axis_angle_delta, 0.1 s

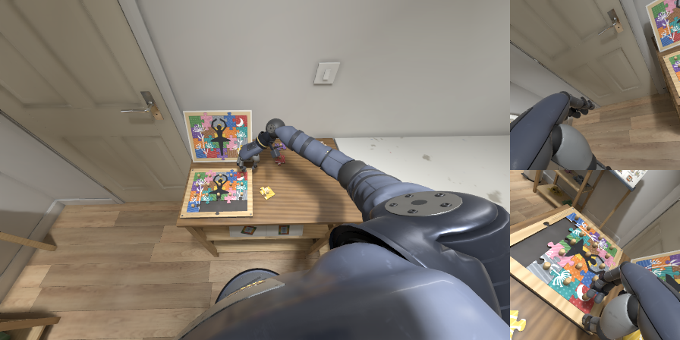R 546 -211 72, -4 3 -100, 31 95 1, 22, tips 14 28 124, 24 66 125, 7 65 126, -10 40 66, -22 39 59. L 351 355 386, 0 0 -100, -100 0 0, 96, tips 15 12 123, 21 -106 124, 4 -106 125, -13 -107 122, -28 -104 102. Base. Head -26 54. Camera 116 -32 697, 53 -26 -81, -44 -90 0

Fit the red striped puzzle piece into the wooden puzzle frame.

right position: 1.0 -6.1 -0.2; rotation: -0.13 -0.10 -0.99 7.1; gripper: 2.3; thumb: 0.0 0.0 0.0; index: 0.0 0.0 0.0; middle: 0.0 0.1 0.0; ring: 0.0 0.0 0.0; little: 0.0 0.0 0.0
left position: 0.0 0.0 0.0
base: 0.0 0.0 0.0
